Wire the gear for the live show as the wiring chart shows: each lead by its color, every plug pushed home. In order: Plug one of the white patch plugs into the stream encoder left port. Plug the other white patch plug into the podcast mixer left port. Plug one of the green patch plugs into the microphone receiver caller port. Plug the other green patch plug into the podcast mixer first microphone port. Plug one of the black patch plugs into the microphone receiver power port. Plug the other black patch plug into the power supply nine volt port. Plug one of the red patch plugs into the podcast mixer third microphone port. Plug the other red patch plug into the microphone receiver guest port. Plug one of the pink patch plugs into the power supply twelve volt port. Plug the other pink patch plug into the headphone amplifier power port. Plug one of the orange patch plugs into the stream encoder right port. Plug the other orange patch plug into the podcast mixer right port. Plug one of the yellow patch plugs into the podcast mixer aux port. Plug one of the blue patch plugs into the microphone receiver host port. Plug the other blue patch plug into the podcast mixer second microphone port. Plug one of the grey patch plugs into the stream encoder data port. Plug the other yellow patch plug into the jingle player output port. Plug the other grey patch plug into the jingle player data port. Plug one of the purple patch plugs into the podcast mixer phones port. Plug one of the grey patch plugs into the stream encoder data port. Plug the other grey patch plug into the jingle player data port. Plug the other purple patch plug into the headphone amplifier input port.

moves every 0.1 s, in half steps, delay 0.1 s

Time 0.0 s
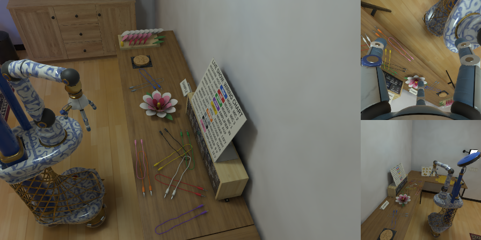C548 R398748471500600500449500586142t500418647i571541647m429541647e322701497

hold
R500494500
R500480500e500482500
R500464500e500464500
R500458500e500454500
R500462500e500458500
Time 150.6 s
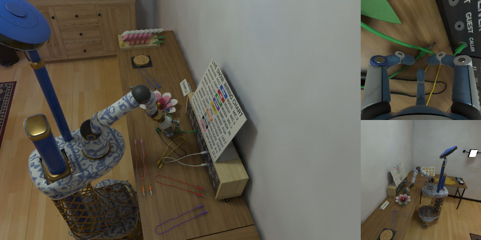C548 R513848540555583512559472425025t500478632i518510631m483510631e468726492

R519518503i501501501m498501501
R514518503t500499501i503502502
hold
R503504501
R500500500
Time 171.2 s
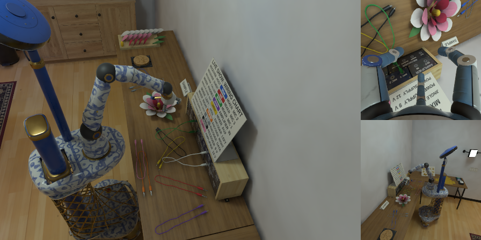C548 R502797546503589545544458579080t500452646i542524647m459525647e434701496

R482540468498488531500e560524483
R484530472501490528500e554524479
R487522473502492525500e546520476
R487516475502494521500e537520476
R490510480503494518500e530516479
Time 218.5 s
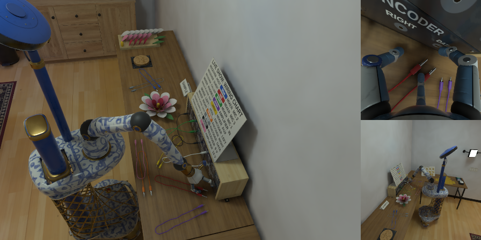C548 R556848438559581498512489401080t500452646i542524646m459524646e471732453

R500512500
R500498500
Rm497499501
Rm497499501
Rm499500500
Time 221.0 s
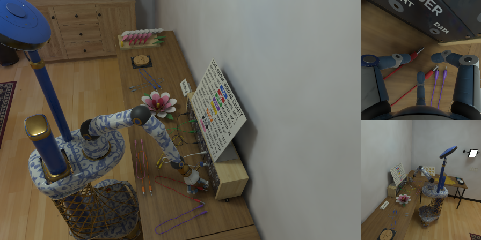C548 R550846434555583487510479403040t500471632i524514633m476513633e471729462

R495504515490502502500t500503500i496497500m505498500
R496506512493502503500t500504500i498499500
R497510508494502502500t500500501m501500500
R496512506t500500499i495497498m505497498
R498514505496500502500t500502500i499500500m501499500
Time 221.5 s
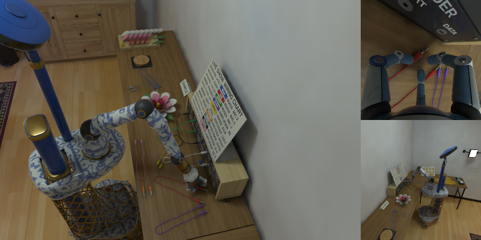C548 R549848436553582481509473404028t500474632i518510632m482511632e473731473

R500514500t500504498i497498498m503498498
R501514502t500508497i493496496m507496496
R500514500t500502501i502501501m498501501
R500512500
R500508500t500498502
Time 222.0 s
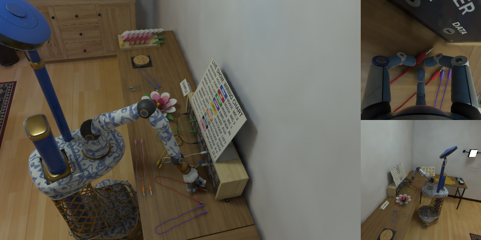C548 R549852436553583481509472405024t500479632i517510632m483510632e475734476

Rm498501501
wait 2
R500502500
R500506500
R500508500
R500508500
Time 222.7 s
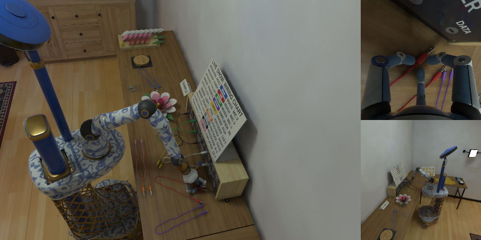C548 R549853436553583481509472405027t500478633i519511633m481511633e476735476

R500508500
R500510500
R500510500
R500500500
Rt500499500
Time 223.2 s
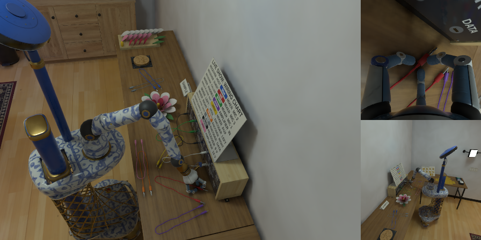C548 R549854437553583481509472405027t500479632i519511633m482511633e477737477

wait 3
Rm499500500
Ri499500500m500499500
R500502500t500505500i496498500m504497500
R500504500
R500506500i496497500m504497500
R500508500t500503500i496497500m504497500
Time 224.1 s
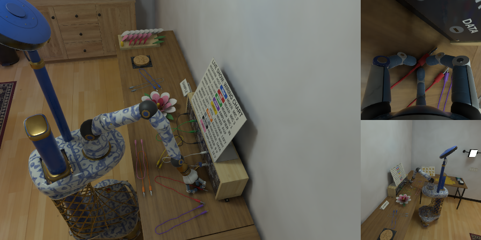C548 R549855437553583481509472405020t500483632i516509633m485509633e477737477

Rt500503501i496497500m504497500
R501508497t500503501i495498500m504497500
R501510497t500504500i499500500m504497500
Rt500505500m502499500
Rt500505500m499500500
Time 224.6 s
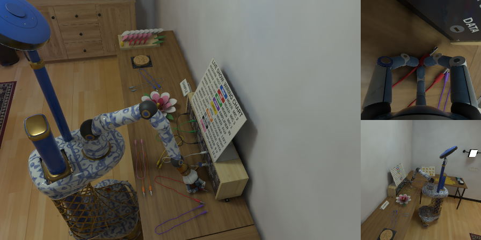C548 R548855436553582481509472405011t500487633i514508633m490507633e477737477

R503510501t500500499m501498499
Rt500502497i494496497m505495496
hold
R502506499
R502502499t500502499i495497498
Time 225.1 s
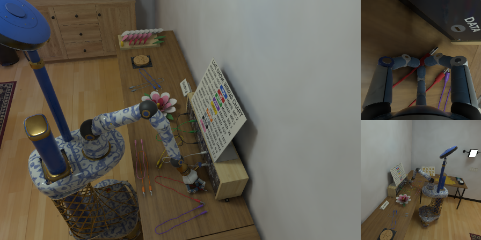C548 R548855436553583480509471405010t500488632i514508632m490507633e477737478

R503496501
R503488501
R502478499t500503498i499500500
R499470498i497499499m505497497
R500460500t500504498
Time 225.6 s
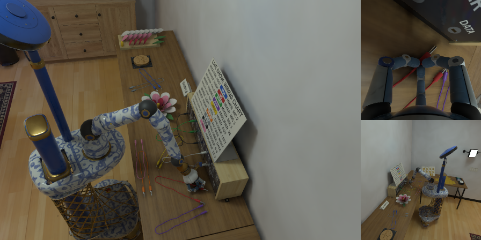C548 R549852436553583481509472405006t500489632i510506630m491505632e475734476

R498452501t500505498i496498498m506496496
R498444501t500505497i496497498m507495495
R499436498t500506496i495497497m508494494
R499438498t500506496m509493493
R499442498t500507496i496498498
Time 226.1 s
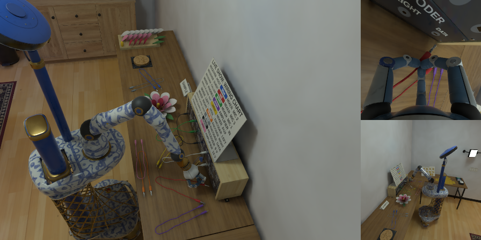C548 R549838436553582481509472405002t500490632i506504628m492506632e467722469

R500456500
R500468500t500508495i495497497m511492491
R500484500t500507496i496498498m510492493
R500494500
Rm510492492
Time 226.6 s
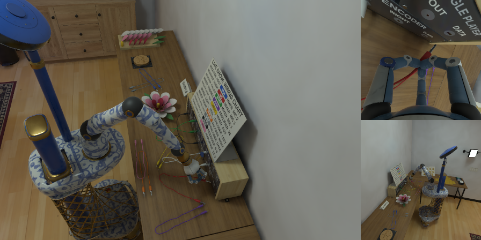C548 R549829436553583481509472405001t500491632i506503629m493506633e461717461

hold
hold
R495492509
R489476520499496498500
R482456534499492498500
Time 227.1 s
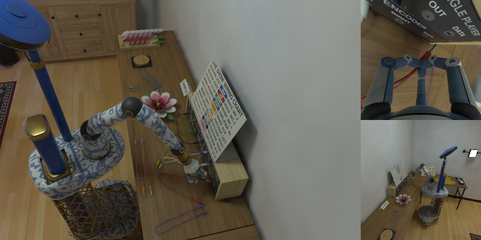C548 R548827438554582481510472405001t500491633i506503629m493506633e460715462

R474440548499490498500
R469430554499488498500t500508495i495497497m511492491e440450512
R464426565499486498500t500509494i493496496m512491490e431450512
R460428571499486498500t500510493i492496494m513490488e429454506
R459430574499486498500t500511492i491495493m514489487
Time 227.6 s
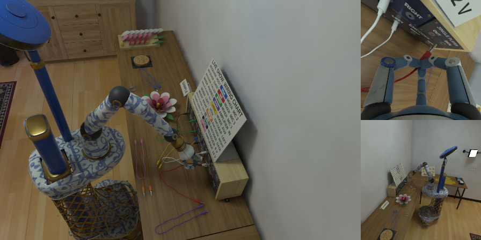C548 R540809453558581487520470407001t500491633i506503630m493506633e444703466

R459438578501484497500
R455448584501482497500
R453464589501480497500
R451482594499480498500
R456500586499482498500
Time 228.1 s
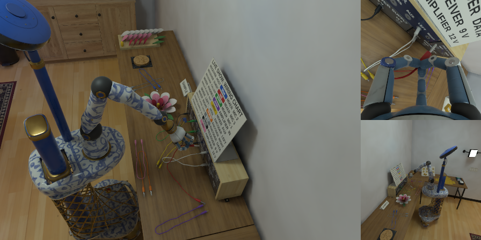C548 R528797475561579496533469411000t500491633i506503630m493506633e427695471

R464514569501486497500
R472520553501488497500t500510493i493496494m513490488
R473524548500490500500t500508494i495497496m511491491
R470530547500490500500
R470536552501490497500
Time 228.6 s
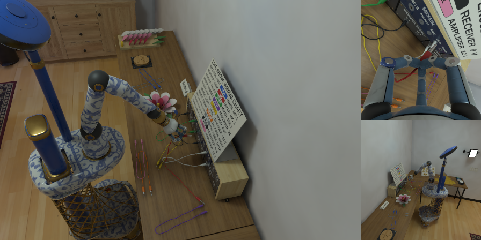C548 R519803492563578503543468416001t500491633i506503630m493506634e425694478

R470540554501488497500
R475548560502486495500e538512497
R479558568502486495500e557520502
R502558562503488497500e573532504
R533552543t500509494i494497495m512491490e580538503
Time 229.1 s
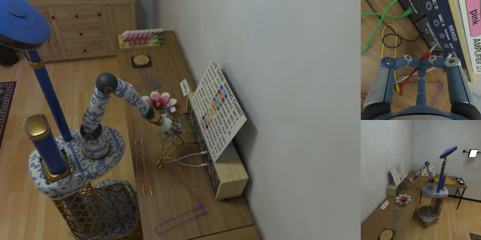C548 R515815506565575510550467420001t500491633i506503630m493506634e437699477

R555544529t500510493i492496494m513490488
R561536520t500511492i491495493m514489487
R553528512499498498500
R542520506
R526510504
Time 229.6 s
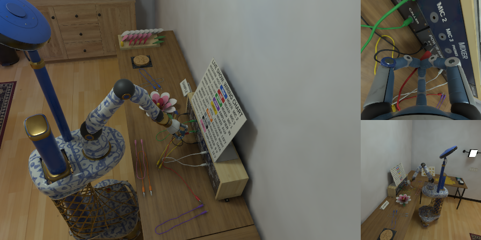C548 R528824512565575511551467421000t500491633i506503630m493506634e452708479

R510502502t500510493i492496494m513490488
Rt500508494i495497496m511491491
hold
hold
hold
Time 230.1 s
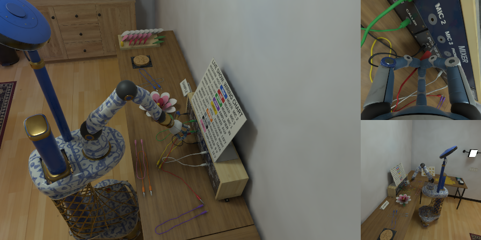C548 R530825512565575511551467421001t500491633i506503630m493506634e453709479

hold
hold
R502500499
R506498500501502502500
R509498501
R510498502501502502500
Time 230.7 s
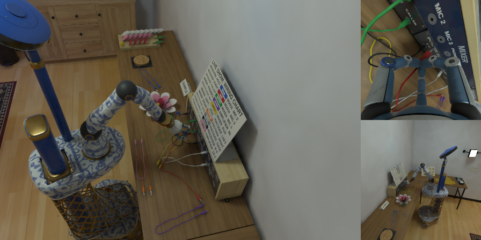C548 R530824512565576511551467420001t500491633i506503630m493506634e453709480

R512498502
R512498502499502503500
R509500501499502503500
R509498501
R509498501500502500500
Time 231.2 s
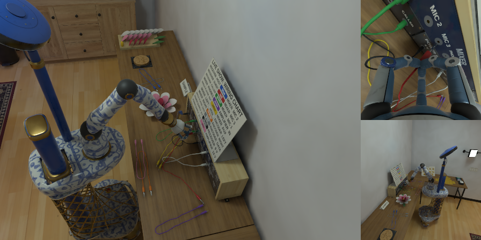C548 R533824512564577509550468420001t500491633i506503630m493506634e454709482

R509500501
R509500501
R509500501
R507502501
R504502500
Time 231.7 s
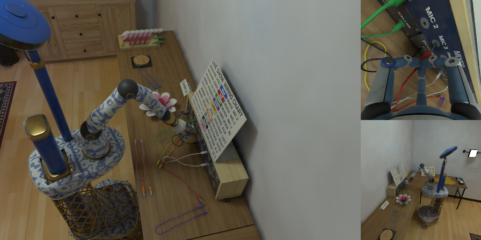C548 R536824512564577509550468419001t500491633i506503630m493506634e454710483

R506500500
R507498501
R508498503
hold
hold
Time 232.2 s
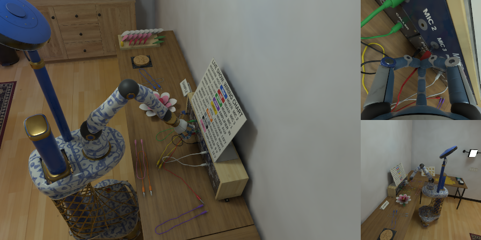C548 R537825513564577509550468419001t500491633i506503630m493506634e455710484

hold
R501500502
R505500502501502502500
R508500503
R510498504
R514498503t500509494i493497495m512491490
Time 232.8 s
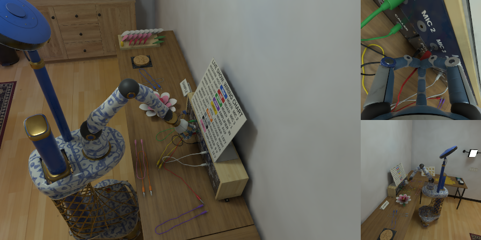C548 R538825513563577509549469419001t500491633i506503630m493506634e455711486

R516498502t500510493i492496494m513490488
R514500503t500511492i491495493m514489487
R512500504
R512500504
R514500503
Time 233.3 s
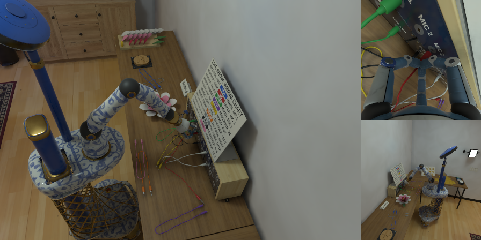C548 R540825514563577509550469419000t500491633i506503630m493506634e456712487

R516500502
R519500503
R520500502
R517502504
R514502503
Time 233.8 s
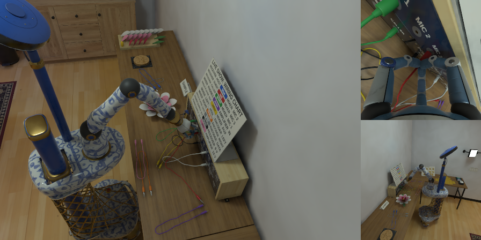C548 R542825514563577509550469419000t500491633i506503630m493506634e456712488

R514502503
R514502503
R514500503
hold
hold
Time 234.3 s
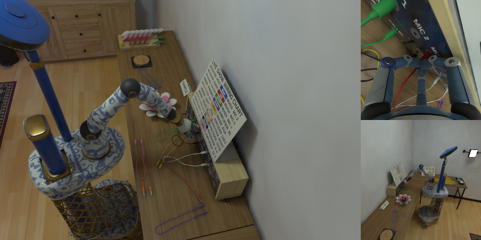C548 R543825514563577509550469419000t500491633i506503629m493506634e457713489

R506502500t500511493i492496494m514490488
R502502499t500503500i500500502m505495497
R499502498t500480511i519511513m484507509
R497500499t500466513i533520516m469516511
R486494497t500465511i535521514m464519511
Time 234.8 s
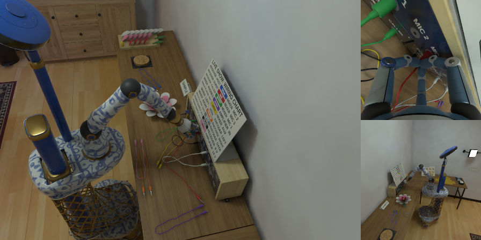C548 R542825514563577509549469419013t500482640i509505633m487509638e456712488

R475486491t500478504i538522512m477513506
R446472486498500505500t500491501m490505502
R424460480497500508500i516508501
R417456472498504510500i502501500
R421458457498508512500i495497500
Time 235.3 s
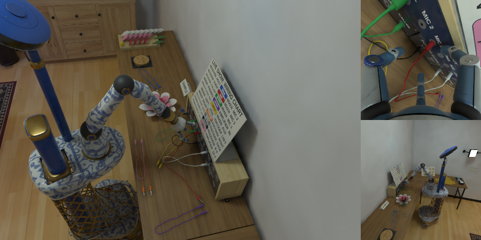C548 R527817510560580507550469419085t500452647i549528646m458524647e443703487

R452470438499520509500i493496500
R490484420500530504500
R517498406499538503500e504502498
R524504403499540503500e521506483
R522508404499540503500e527510482
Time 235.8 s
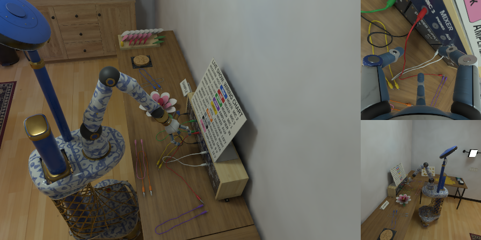C548 R524812492557582494532471410080t500452647i542524646m458524647e435699489

R525510405500538500500
R525514409500538500500
R526518407500538500500
R526522407500538500500
R526528407500538500500
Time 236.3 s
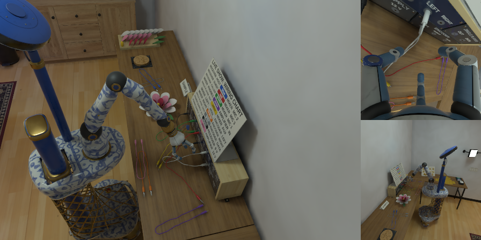C548 R530816466551583476499472404080t500452647i542524647m458524647e445704485

R527534409499538498500
R526538407499538498500
R527542409499538498500
R527546410500536500500
R529554425498526501500
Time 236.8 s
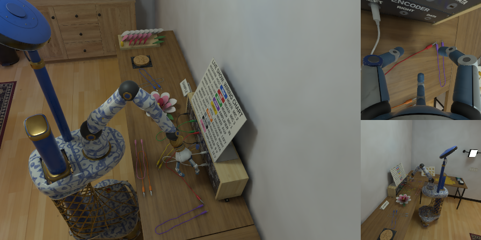C548 R536827442540583460467472410080t500452647i542524647m458524647e460715479

R530562437497514499500e557560491
R524554459499506498500e544552501
R519538477
R511520489
hold
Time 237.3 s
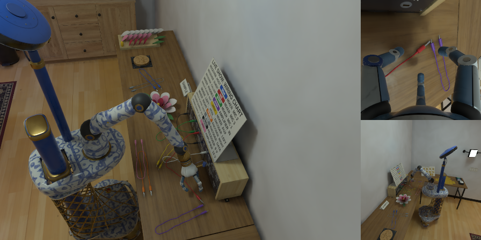C548 R542840429535583456457472414080t500452647i542524647m458524647e470726476

hold
hold
hold
hold
R504506494t500505498i496498499m504498498
R507512486t500510493i491495493m509495492
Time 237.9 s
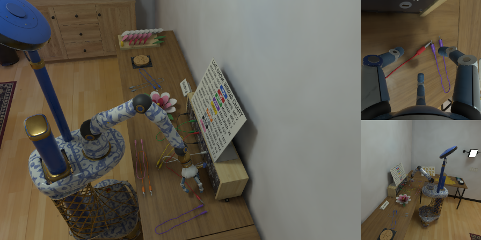C548 R542840429535582456458472414078t500454646i541524646m459523647e471727476

R508514484t500512490i490494491m510494490
R507514486500502500500t500512488i489494488m511494488
R507514486t500510492i490494492m510494492
R508514488i490495495m510495496
R507514491i492495498m508496499
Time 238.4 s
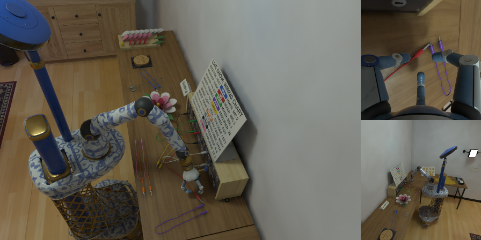C548 R544844425535582455457472414043t500471633i526515633m475515633e473731474

R505512491t500502500m505497500
R503512492t500503500i497498500
R503514492500502500500i500500501
R502514495t500501499i495498498m504497498
R501514497t500502500i499500500m500500499
